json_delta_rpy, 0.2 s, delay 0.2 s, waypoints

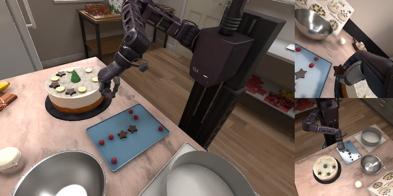R 552 -48 156, 4 0 -100, 99 -10 4, 10, tips 13 24 105, 12 56 105, 6 37 56, -8 34 51, -18 34 46. Base. Camera 705 366 527, -47 -59 -66, -83 54 11

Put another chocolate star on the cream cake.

{"arm": {"position": {"x": 15.0, "y": -105.2, "z": 20.0}, "rotation": {"roll": -0.1, "pitch": 0.4, "yaw": -7.1}, "grip": 0.00, "thumb": {"thumb_x": 0.3, "thumb_y": 6.2, "thumb_z": -1.3}, "index": {"index_x": 0.5, "index_y": -6.0, "index_z": -1.2}, "middle": {"middle_x": -0.1, "middle_y": 0.0, "middle_z": 0.7}, "ring": {"ring_x": -0.1, "ring_y": -0.8, "ring_z": 0.6}, "little": {"little_x": 0.7, "little_y": -0.5, "little_z": 0.5}}, "base": {"forward": -0.1, "left": 0.0, "turn_left": 0.0}}
